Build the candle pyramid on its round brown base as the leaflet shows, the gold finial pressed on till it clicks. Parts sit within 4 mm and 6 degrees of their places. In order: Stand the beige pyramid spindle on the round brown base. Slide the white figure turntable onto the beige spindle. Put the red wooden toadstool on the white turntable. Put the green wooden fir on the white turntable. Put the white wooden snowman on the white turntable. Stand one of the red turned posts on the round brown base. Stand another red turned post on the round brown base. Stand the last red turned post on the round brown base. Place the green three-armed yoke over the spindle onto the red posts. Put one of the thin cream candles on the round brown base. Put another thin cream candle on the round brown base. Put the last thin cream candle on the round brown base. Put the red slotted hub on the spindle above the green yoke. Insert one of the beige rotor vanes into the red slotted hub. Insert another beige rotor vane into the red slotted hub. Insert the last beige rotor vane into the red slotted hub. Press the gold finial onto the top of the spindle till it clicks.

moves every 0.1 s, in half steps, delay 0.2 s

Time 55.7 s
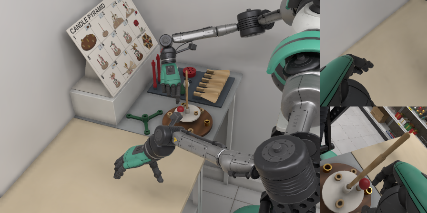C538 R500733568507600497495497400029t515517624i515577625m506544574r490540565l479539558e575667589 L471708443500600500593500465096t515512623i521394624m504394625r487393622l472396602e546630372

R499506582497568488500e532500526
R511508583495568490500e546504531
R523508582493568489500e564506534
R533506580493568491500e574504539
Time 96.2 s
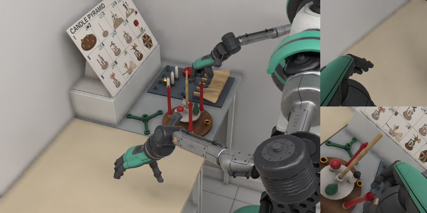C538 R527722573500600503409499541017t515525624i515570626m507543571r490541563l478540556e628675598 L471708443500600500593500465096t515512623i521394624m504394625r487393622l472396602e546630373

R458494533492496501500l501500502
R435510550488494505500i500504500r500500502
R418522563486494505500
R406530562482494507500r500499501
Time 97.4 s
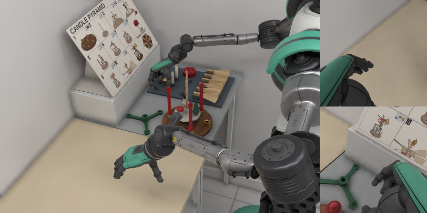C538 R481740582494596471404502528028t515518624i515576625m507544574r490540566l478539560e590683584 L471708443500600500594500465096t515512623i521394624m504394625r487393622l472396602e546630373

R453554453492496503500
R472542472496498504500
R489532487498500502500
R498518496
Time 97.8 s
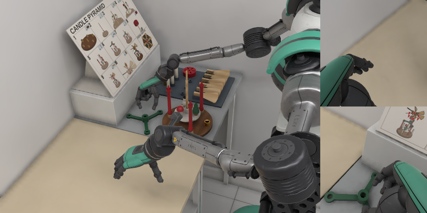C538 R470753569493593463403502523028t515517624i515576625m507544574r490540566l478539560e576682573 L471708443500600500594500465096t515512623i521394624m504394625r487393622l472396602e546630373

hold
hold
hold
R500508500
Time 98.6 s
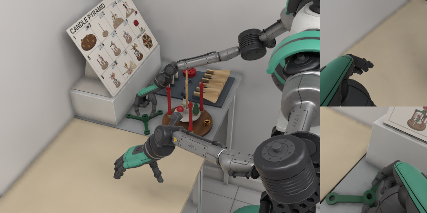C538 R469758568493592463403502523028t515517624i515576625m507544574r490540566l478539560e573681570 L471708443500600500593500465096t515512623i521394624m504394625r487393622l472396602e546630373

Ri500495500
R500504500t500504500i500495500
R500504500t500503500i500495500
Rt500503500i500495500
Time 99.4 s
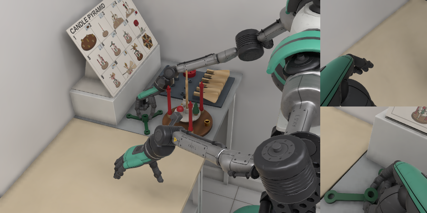C538 R469761568493592463403502523015t515525624i515565626m507544574r490540566l478539560e571680568 L471708443500600500593500465096t515512623i521394624m504394625r487393622l472396602e546630373

Rt500506498i501492497m500500499r500501498l500501499
R502498500t501512497i502488496m500500497r500500497l501500497
R502486500t501515496i502487496l501501497
R500472500m500500497r500500497
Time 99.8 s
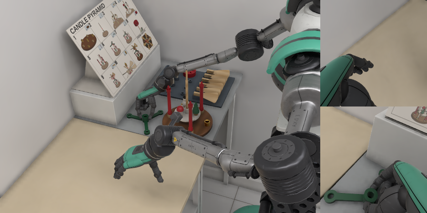C538 R469761568493592463403502523013t515526624i515563625m507544573r490540565l478539559e571680568 L471708443500600500593500465096t515512623i521394624m504394625r487393622l472396602e546630373

R502448500i502487496m500500497r500500497l501501497
R504426498m500500497
R510416499500500502500m500500497r500500497l500500498
R514416499m500500497r500501497l500500498e537500543
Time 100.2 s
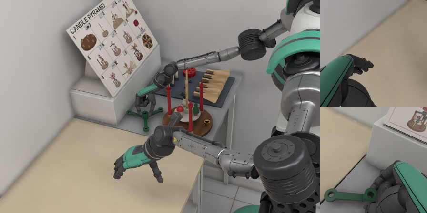C538 R469753569492593463403502524012t515526624i515563625m507544570r490540562l479540556e577682574 L471708443500600500593500465096t515512623i521394624m504394625r487393622l472396602e546630373

R524412498
R532406494m500500497r500501497l500501498
R545400493
R555396492m500500497r500501498l500501498
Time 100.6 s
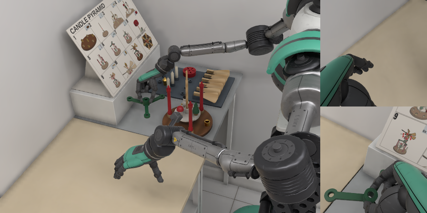C538 R473734569491593464403500524012t515526624i516563625m507544566r490541559l479540553e587682583 L471708443500600500593500465096t515512623i521394624m504394625r487393622l472396602e546631372

R565398490
R571402491
R581410487m500501499r500502499
R587418486
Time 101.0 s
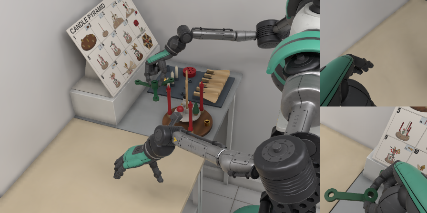C538 R487709567490593464403499525012t515526624i516563625m507544563r490542556l478541551e598680592 L471708443500600500593500465096t515512623i521394624m504394625r487393622l472396602e546631372

R589430486
R585444486
R567464488
R547482493
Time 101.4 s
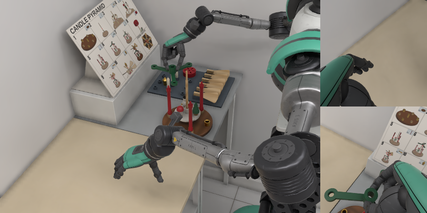C538 R503694564490593464403499525013t515526624i516563625m507545562r490543556l478541551e612675599 L471708443500600500593500465096t515512623i521394624m504394625r487393622l472396602e546631372

R524500496
R508514499
R500514502
R500506502
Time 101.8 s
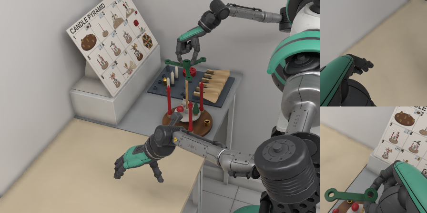C538 R512692563490592463403500525013t515526624i516563625m507545562r490543556l478541551e618673601 L471708443500600500594500465096t515512623i521394624m504394625r487393622l472396602e546631372

hold
hold
R500500500500496498500
R498504498500492498500
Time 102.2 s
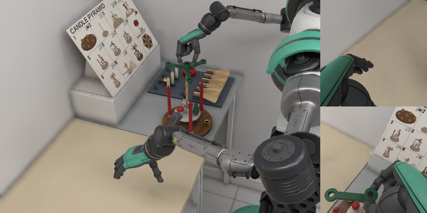C538 R512693563491592463403500525013t515526624i516563625m507545562r490543556l478541551e618673601 L471708443500600500593500465096t515512623i521394624m504394625r487393622l472396602e546631372

R496510498500492498500
R496516500500494498500
R498524500
R502530500
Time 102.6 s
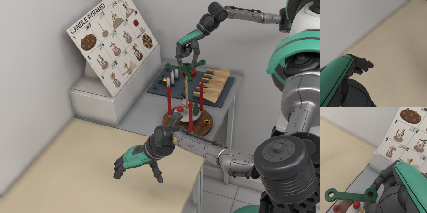C538 R511696563494593463402502519013t515527624i516563625m507545562r490543556l478541551e617673601 L471708443500600500593500465096t515512623i521394624m504394625r487393622l472396602e546631372

R502538500500500502500
R500540500
R500536500
R500532502
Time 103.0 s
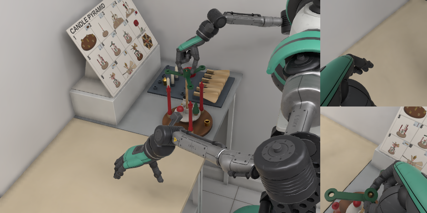C538 R512703563494593463402501519013t515527624i516563625m507545562r490543556l478541551e619675599 L471708443500600500593500465096t515512623i521394624m504394625r487393622l472396602e546631372

R500536500
R500540500
R500536500
R502526500
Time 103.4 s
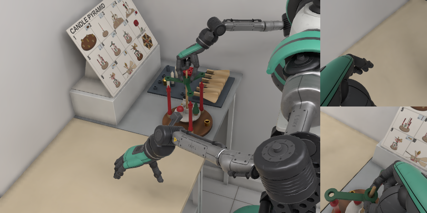C538 R512712563494593463402501519013t515527624i516563625m507545562r490543556l478541551e621677598 L471708443500600500593500465096t515512623i521394624m504394625r487393622l472396602e546631372

R502514500
R500504500
hold
hold
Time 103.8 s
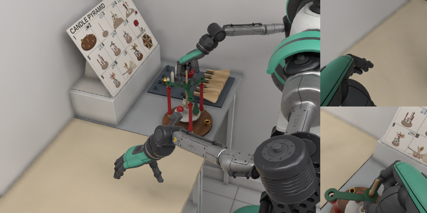C538 R512715563494593463402501519013t515527624i516563625m507545562r490543556l478541551e621678597 L471708443500600500593500465096t515512623i521394624m504394625r487393622l472396602e546631372

hold
R500502500
R500506500
R500510500
R500510500
R500510500
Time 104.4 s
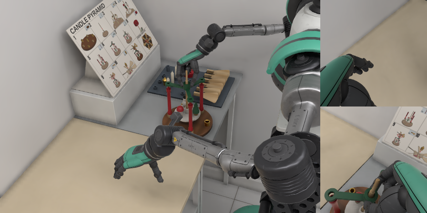C538 R512717563494593463402501519013t515527624i516563625m507545562r490543556l478541551e621678596 L471708443500600500594500465096t515512623i521394624m504394625r487393622l472396602e546631372

R500510500
R500512500
R500512500
R500510500
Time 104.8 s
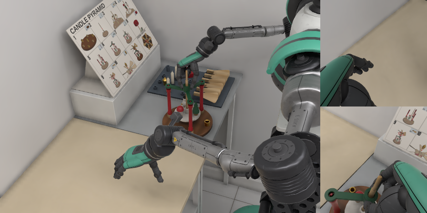C538 R512719563494593463402501519013t515527624i516563625m507545562r490543556l478541551e621679596 L471708443500600500593500465096t515512623i521394624m504394625r487393622l472396602e546631372

R500508500
hold
hold
Rt501510498i501491498
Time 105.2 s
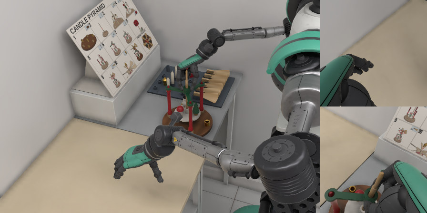C538 R512721563494593463402501519013t515526624i515563625m507545562r490543556l478541551e622679595 L471708443500600500593500465096t515512623i521394624m504394625r487393622l472396602e546631372

R500498500t500503499i500497499
Rt500499500i500501500
Rt500498500i500501500
Rt500498500i500502500
R500496502t500498500i500502500
R501490508t500494500i500508500m500500502r500499502l500499501
R503482518t500494500i500509500m500498506r500498504l500499503
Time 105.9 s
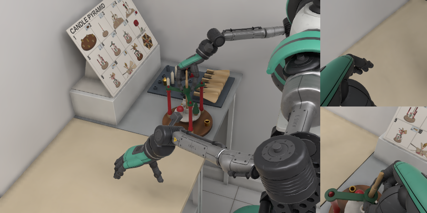C538 R512720563494593463402501519018t515523624i515566625m507545562r490543556l478541551e622679596 L471708443500600500593500465096t515512623i521394624m504394625r487393622l472396602e546631372

R506468530t500496500i500508500m500498507r500497505
R506460536t500504500i500497500m499499510r500498509l501499508
R502468534502500500500t500505500i500496500m499500506r500499506l501499506
R496486532504500498500t501509499i501491499m500500502r500500503l501500503
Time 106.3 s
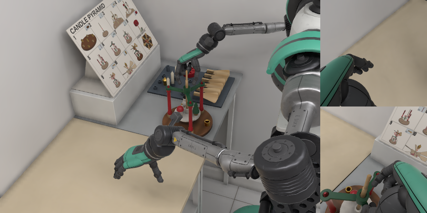C538 R513714569494593463402501519024t515519624i515573625m507543570r490540562l478540555e623675599 L471708443500600500593500465096t515512623i521394624m504394625r487393622l472396602e546631372

R485508543510500497500t500503500i500498500m500500501r500500501l500500501
R476528557514502497500t500503500i500496499
R467542574518504497500t499498501i499501501
R462550588522504497500t500501500i500498500
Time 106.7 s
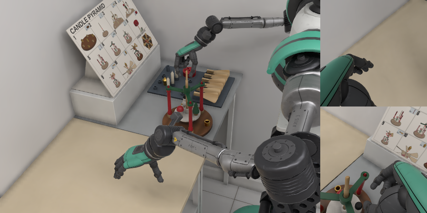C538 R510715578495595469402501520015t515526624i516567625m506543574r490540566l479539559e620674600 L471708443500600500594500465096t515512623i521394624m504394625r487393622l472396602e546631372

R460552594524504496500t501507499i501493499m500500498r500501498l500500498
R460554592524504496500t500500501i500501500m500500501r499500500l500500501
R460552590524502496500t499498500l500500501
R462550588524504496500r500500501
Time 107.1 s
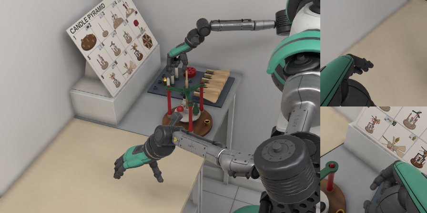C538 R501729601499599487402502522011t516528624i516565625m506543573r490540565l478539559e611676599 L471708443500600500593500465096t515512623i521394624m504394625r487393622l472396602e546631372

R469544574520504497500
R478538553516502499500
R488534529
R495528512
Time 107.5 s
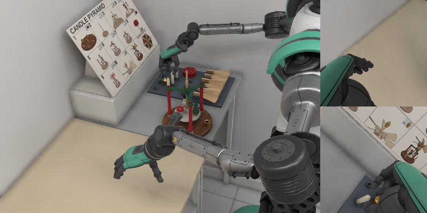C538 R495737614501600499403502524016t515525624i515568626m506543575r490540566l478539560e601676596 L471708443500600500593500465096t515512623i521394624m504394625r487393622l472396602e546631372

R500516504
R500504500502500500500
hold
hold
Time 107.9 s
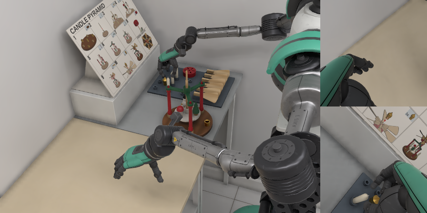C538 R495741616502600501403501524016t515525624i515568626m506543575r490540566l478539560e599677595 L471708443500600500594500465096t515512623i521394624m504394625r487393622l472396602e546631372

hold
R500512498
R500524498
R500530500500502500500
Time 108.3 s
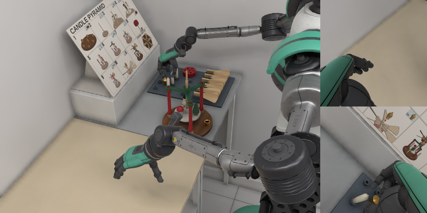C538 R495743616502600501403501524016t515525624i515568626m506543575r490540566l478539560e599677595 L471708443500600500594500465096t515512623i521394624m504394625r487393622l472396602e546631372

R500526500t500502501i499497500
R500518498t501504501i500495500
R502510500t500505500i500495500
R500506500t500506500i500494500
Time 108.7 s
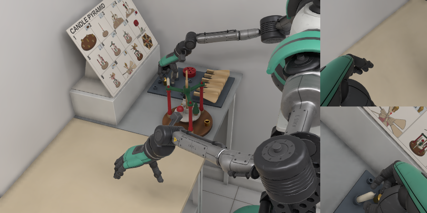C538 R495748616502600501403501524013t515527625i515566626m506543575r490540566l478539560e598679593 L471708443500600500593500465096t515512623i521394624m504394625r487393622l472396602e546631372

R500504500t500505500i500494500
Rt500505500i501494500
Rt500505500i501494500
Rt500502499i500497499
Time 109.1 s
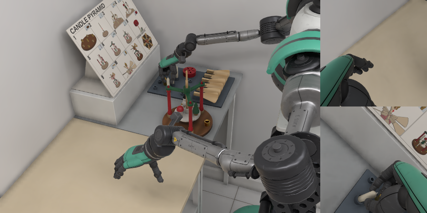C538 R495749616502600501403501524004t515533625i516559626m506543575r490540566l478539560e597679593 L471708443500600500593500465096t515512623i521394624m504394625r487393622l472396602e546631372

Rt501506498i501494498m500500499r500500499l501500499
Rt501510496i502490496m500500497r500500497l501500497
Rt501512496i502489496
R500498500m500500497r500500497l501500497
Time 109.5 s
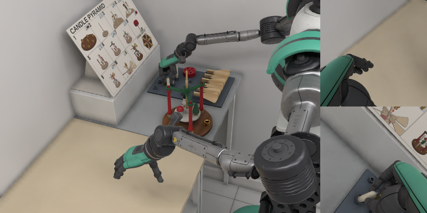C538 R495749616502600501403501524002t515534624i516558626m506543574r490540565l479539559e597679593 L471708443500600500593500465096t515512623i521394624m504394625r487393622l472396602e546631372

R500484500t501512497i502489496m500500497r500500497l501500497
R502468498m500500497
R507450488m500500497r500500497l500500498
R514440473m500500497r500500497l500500498e531486522
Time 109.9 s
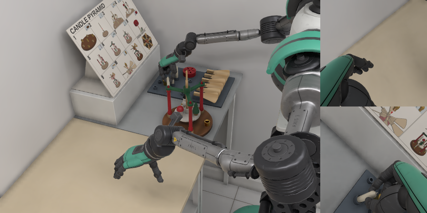C538 R495745616501600501403501524002t515534624i517558625m506543570r491540561l480539555e599678594 L471708443500600500593500465096t515512623i521394624m504394625r487393622l472396602e546631372

R528438446
R540446418i501488496m500500497r499501498l500501498
R547474401
R549502397m500500497
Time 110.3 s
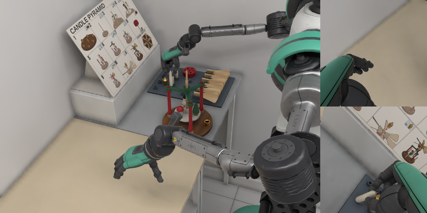C538 R500733605501600501403500525002t515534624i517558626m506543567r490540558l479540553e608677598 L471708443500600500593500465096t515512623i521394624m504394625r487393622l472396602e546631372

R544524409m500501498r500501499l500501499
R535534428
R519538457
R507534482t502511496m500501499r500501499l500501499
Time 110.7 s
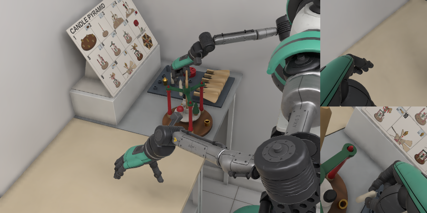C538 R509736586501600502403500525002t515534624i516558626m506544564r490541557l478541552e616680595 L471708442500600500594500465096t515512623i521394624m504394625r487393622l472396602e546631372

R502520494
hold
R500500500
hold
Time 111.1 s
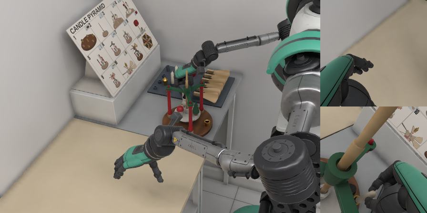C538 R510741583501600501403501525003t516534624i516558626m507545563r490542556l478542551e617682593 L471708443500600500593500465096t515512623i521394624m504394625r487393622l472396602e546631372

hold
R498502502500500502500
R498506502
R498508502500500502500
R500510500
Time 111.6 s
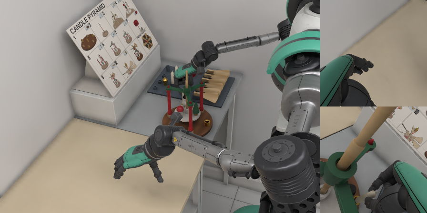C538 R510741584500600501403500525003t516534624i516558626m507545563r490542556l478542551e617682593 L471708443500600500593500465096t515512623i521394624m504394625r487393622l472396602e546631372

R502510498502500502500
R502512498
R500512500
R500510500500500502500
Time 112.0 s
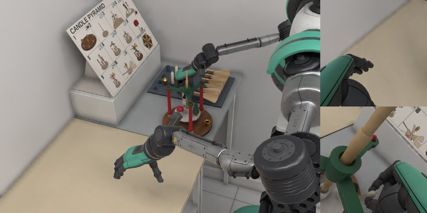C538 R510744583499600502403499525003t516534624i516558626m507545563r490542556l478542551e617683592 L471708443500600500594500465096t515512623i521394624m504394625r487393622l472396602e546631372

R502510500
R502510500
R502510498500500502500
hold
